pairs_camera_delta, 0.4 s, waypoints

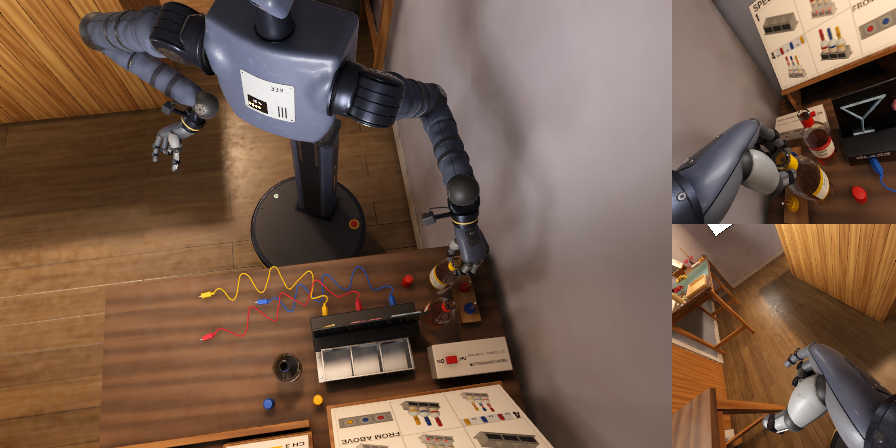R -501 -181 1323, -27 93 25, -79 -37 49, 53, tips 15 0 124, 15 93 125, 6 43 74, -10 40 66, -22 39 59. L 307 104 1164, -10 47 87, -47 -80 38, 18, tips 15 -29 124, 21 -63 126, 4 -62 126, -12 -55 122, -28 -57 109. Base. Camera 1350, 2 -35 -94

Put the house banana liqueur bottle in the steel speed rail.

R: position x=-1 y=-1 z=+1 rotation rx=-0.1 ry=+0.1 rz=+0.0 grip=-1 thumb thumb_x=+0 thumb_y=+0 thumb_z=+0 index index_x=+0 index_y=+0 index_z=+0 ring ring_x=+0 ring_y=+0 ring_z=+0 little little_x=+0 little_y=+0 little_z=+0 | L: position x=+0 y=-24 z=-63 rotation rx=-0.1 ry=+0.1 rz=+0.0 grip=-15 thumb thumb_x=+3 thumb_y=-29 thumb_z=-12 index index_x=-1 index_y=+18 index_z=-7 middle middle_x=+1 middle_y=+9 middle_z=-4 ring ring_x=+0 ring_y=+0 ring_z=+0 little little_x=+0 little_y=+0 little_z=+0 | base forward=+0 left=+0 turn_left=+0.0
